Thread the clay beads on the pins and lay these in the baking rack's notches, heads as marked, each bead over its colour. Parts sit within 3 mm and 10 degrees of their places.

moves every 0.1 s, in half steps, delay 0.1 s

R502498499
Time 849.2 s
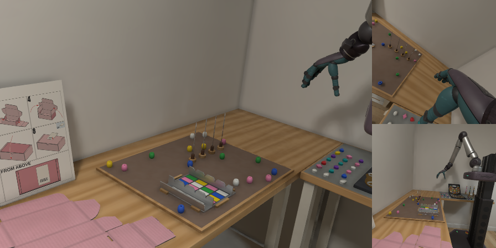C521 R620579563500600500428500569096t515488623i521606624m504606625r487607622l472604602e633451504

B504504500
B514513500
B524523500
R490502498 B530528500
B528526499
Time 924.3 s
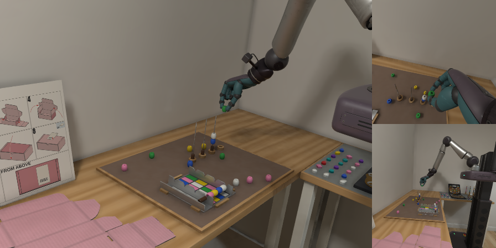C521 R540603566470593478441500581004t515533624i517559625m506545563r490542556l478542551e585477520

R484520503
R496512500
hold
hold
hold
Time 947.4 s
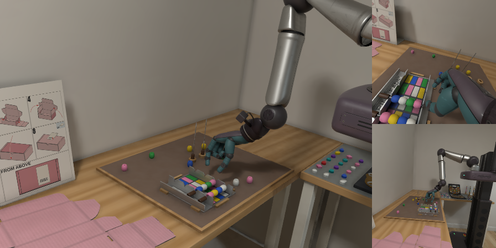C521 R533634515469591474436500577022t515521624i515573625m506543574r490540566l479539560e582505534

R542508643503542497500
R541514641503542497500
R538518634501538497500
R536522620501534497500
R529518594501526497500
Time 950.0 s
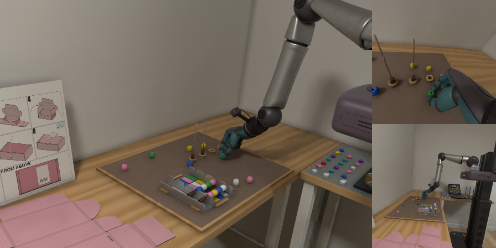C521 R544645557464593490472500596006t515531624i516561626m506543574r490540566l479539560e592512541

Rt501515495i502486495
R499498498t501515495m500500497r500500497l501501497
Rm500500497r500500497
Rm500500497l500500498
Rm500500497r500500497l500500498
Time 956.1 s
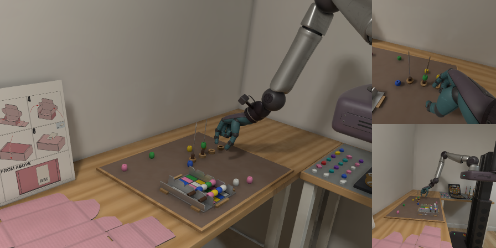C521 R543633551470593478441500581024t515520624i516573625m507544573r490540564l479539559e606504544

R581508376
R575512373r500500501
R565520377
R555526388500498500500
R542526411
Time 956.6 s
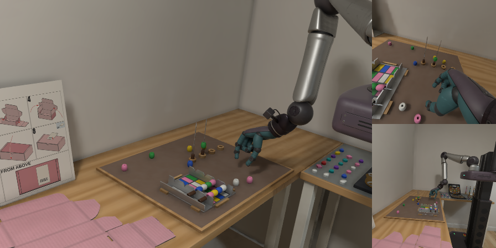C521 R558635527470593478442500581023t515521625i516573625m507544574r490540566l478539559e607506545

R528522435
R516514462
hold
hold
hold
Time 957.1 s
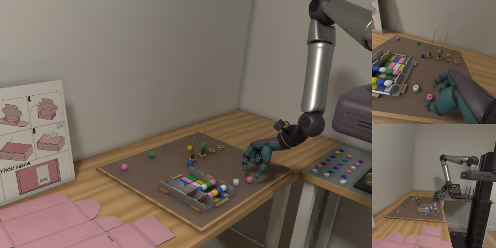C521 R563639517470593478441500581023t515521625i516573625m507544574r490540566l478539559e605514546

hold
R501514497t500506500i500496500
R501528497
R501534497
R502528499t500505500i500496500
R502518499t500505500
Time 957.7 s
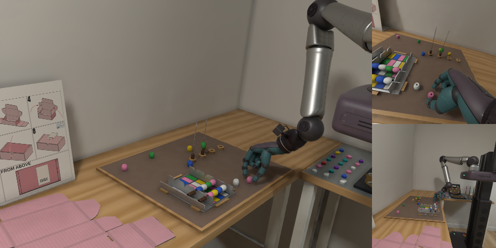C521 R562643517470593478441500581016t515526625i516570625m507544574r490540566l478539559e604518547

Rt500505500i500496500
Rt500505500i500496500
Rt500505500
Rt500505500i500496500
Rt500501500i500498500
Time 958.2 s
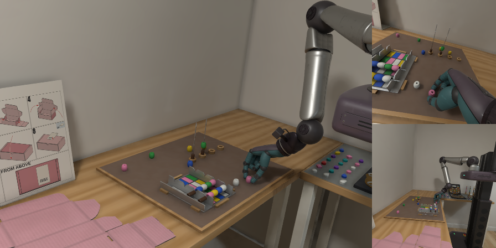C521 R563645517470593478441500581006t515533625i516565625m507544574r490540566l478539559e604520547

Rt500505498i500495499r500501499
R502498499t500511496i501489497m500500497r500500497l501500498
R500492500t501516494i502485495
R497476503t501514495m500500497r500500497l501501497
R491454509t502515495i503485495m500500497r500500497
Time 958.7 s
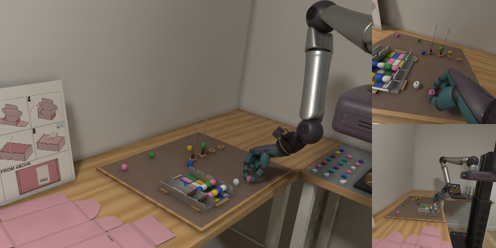C521 R563644517470593478441500581003t515536624i515563625m507544571r490540563l479539558e604520547

R478426525t501514495m500500497r500500497l501500498
R464402538m500500497r500500497l500500498
R451388552m500500497l500500498
R444382562m500500497r500501497l500500498
R439382569
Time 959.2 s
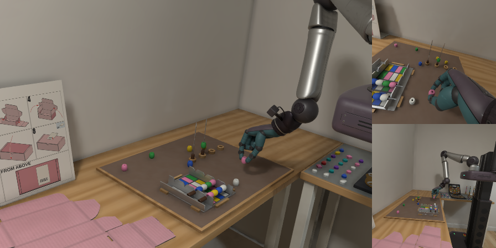C521 R556628524470593478441500581002t515536624i516563625m507544567r490540560l479540554e605503543

R434384573m500500497r500501498l500501498
R428390578
R424400584
R416416592t502514496m500501499r499501499l500501499
R412438598
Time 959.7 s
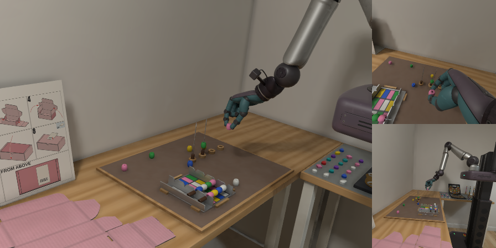C521 R543607539470593478441500581002t515536624i516563625m507544563r490541557l478541552e607479533

R415472595
R424502584t502514495r500502499
R445524559
R468532536
R486524517
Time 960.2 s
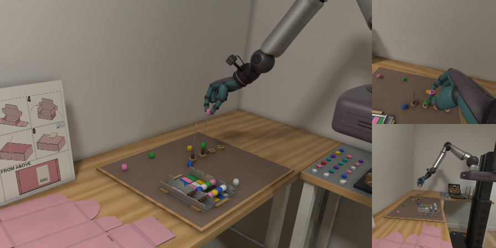C521 R527604555470593478441500581003t516536624i516563625m507545563r490543556l478542551e605481533

hold
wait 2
R502500499
hold
hold
R505500496
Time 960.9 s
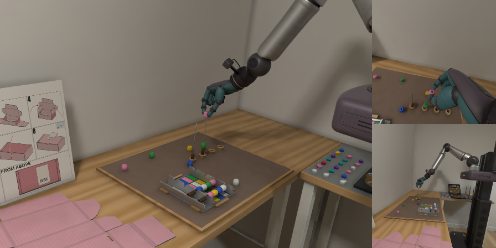C521 R526607557470593478441500581003t516536624i516563625m507545563r490543556l478542551e603484535

R506500493
R506502495
R505506496
R504510498
R501510497
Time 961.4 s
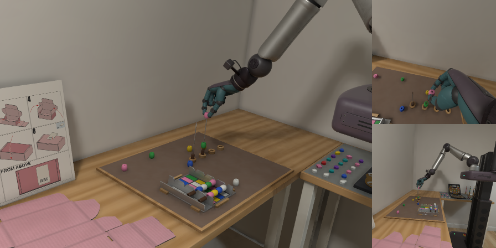C521 R527608556470593478441500581003t516536624i516563625m507545563r490543556l478542551e603484535

R501512497
R502516499
R502528499
R502542499
R502560499
